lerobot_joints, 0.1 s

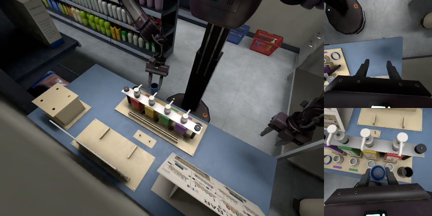R joints 41 58 -82 124 -33 -55 104, 397 -131 127, 48 12 -87, 24 -97 0, 42. L joints 66 80 -80 100 -77 -7 98, 404 431 185, 0 0 -100, 20 98 0, 51. Torso joints 896. Base. Camera 824 150 719, -48 -25 -84, -53 85 4
{"right_j1.pos": 41.0, "right_j2.pos": 57.7, "right_j3.pos": -82.5, "right_j4.pos": 123.7, "right_j5.pos": -33.4, "right_j6.pos": -55.0, "right_j7.pos": 104.3, "right_grip.pos": 39, "left_j1.pos": 65.7, "left_j2.pos": 79.9, "left_j3.pos": -80.4, "left_j4.pos": 100.0, "left_j5.pos": -76.6, "left_j6.pos": -6.6, "left_j7.pos": 97.6, "left_grip.pos": 46, "t1.pos": 895.8, "forward.pos": 0.0, "left.pos": 0.0, "turn_left.pos": 0.0}

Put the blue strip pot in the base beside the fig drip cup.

{"right_j1.pos": 41.4, "right_j2.pos": 44.0, "right_j3.pos": -80.0, "right_j4.pos": 118.7, "right_j5.pos": -45.2, "right_j6.pos": -61.3, "right_j7.pos": 113.4, "right_grip.pos": 30, "left_j1.pos": 65.8, "left_j2.pos": 80.0, "left_j3.pos": -80.3, "left_j4.pos": 100.1, "left_j5.pos": -76.8, "left_j6.pos": -6.5, "left_j7.pos": 97.6, "left_grip.pos": 46, "t1.pos": 894.3, "forward.pos": 0.0, "left.pos": 0.0, "turn_left.pos": 0.0}
